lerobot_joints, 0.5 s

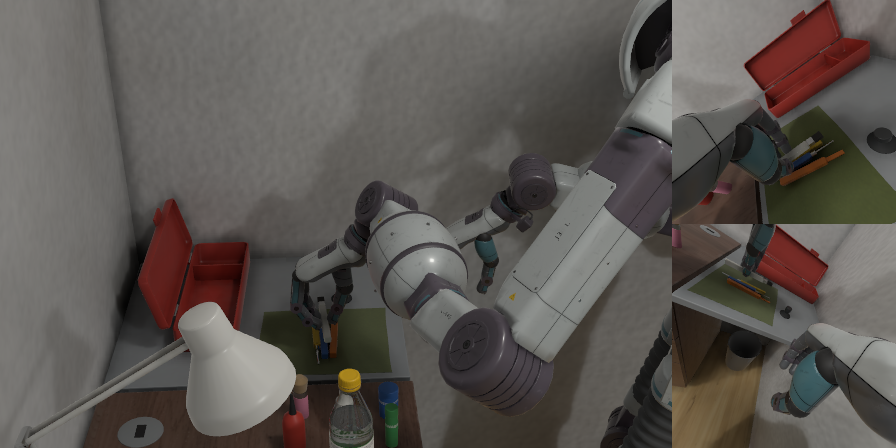R joints -13 11 -18 127 -5 -70 15, 397 -102 34, 0 0 -100, 99 11 0, 46, tips 21 25 153, 30 92 154, 6 91 154. L joints 35 35 -55 108 6 -86 77, 600 137 67, 0 1 -100, -93 -37 -1, 8, tips 21 -42 153, 30 -72 154, 5 -70 154. Torso joints 569. Base. Camera 1 1491 1043, 34 -81 -47, -93 -37 -4
{"right_j1.pos": -12.6, "right_j2.pos": 11.0, "right_j3.pos": -17.7, "right_j4.pos": 127.2, "right_j5.pos": -5.4, "right_j6.pos": -69.9, "right_j7.pos": 15.4, "right_grip.pos": 39, "right_thumb_x.pos": 21.3, "right_thumb_y.pos": 25.0, "right_thumb_z.pos": 153.4, "right_index_x.pos": 29.7, "right_index_y.pos": 91.6, "right_index_z.pos": 154.5, "right_middle_x.pos": 5.9, "right_middle_y.pos": 91.2, "right_middle_z.pos": 154.3, "left_j1.pos": 34.7, "left_j2.pos": 35.0, "left_j3.pos": -55.5, "left_j4.pos": 108.2, "left_j5.pos": 6.1, "left_j6.pos": -86.4, "left_j7.pos": 76.7, "left_grip.pos": 7, "left_thumb_x.pos": 21.2, "left_thumb_y.pos": -42.1, "left_thumb_z.pos": 152.8, "left_index_x.pos": 30.0, "left_index_y.pos": -71.6, "left_index_z.pos": 154.1, "left_middle_x.pos": 5.3, "left_middle_y.pos": -69.5, "left_middle_z.pos": 154.1, "t1.pos": 568.6, "forward.pos": 0.0, "left.pos": 0.0, "turn_left.pos": 0.0}

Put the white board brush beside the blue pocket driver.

{"right_j1.pos": -12.6, "right_j2.pos": 11.0, "right_j3.pos": -17.7, "right_j4.pos": 127.2, "right_j5.pos": -5.4, "right_j6.pos": -69.9, "right_j7.pos": 15.3, "right_grip.pos": 39, "right_thumb_x.pos": 21.5, "right_thumb_y.pos": 24.9, "right_thumb_z.pos": 153.4, "right_index_x.pos": 29.7, "right_index_y.pos": 91.7, "right_index_z.pos": 154.5, "right_middle_x.pos": 5.9, "right_middle_y.pos": 91.3, "right_middle_z.pos": 154.2, "left_j1.pos": 34.6, "left_j2.pos": 34.3, "left_j3.pos": -55.8, "left_j4.pos": 106.5, "left_j5.pos": 5.7, "left_j6.pos": -85.0, "left_j7.pos": 76.4, "left_grip.pos": 0, "left_thumb_x.pos": 22.2, "left_thumb_y.pos": -53.8, "left_thumb_z.pos": 149.6, "left_index_x.pos": 29.6, "left_index_y.pos": -65.2, "left_index_z.pos": 151.7, "left_middle_x.pos": 5.6, "left_middle_y.pos": -66.2, "left_middle_z.pos": 152.6, "t1.pos": 568.6, "forward.pos": 0.0, "left.pos": 0.0, "turn_left.pos": 0.0}
